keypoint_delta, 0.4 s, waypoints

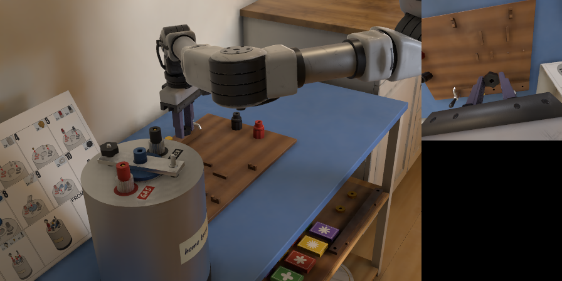R -94 645 1156, 0 100 0, -50 0 -86, 32. Base. Camera 776, -2 51 86, 100 5 0

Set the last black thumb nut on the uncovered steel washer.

R501443455475500474525500524 B500500500
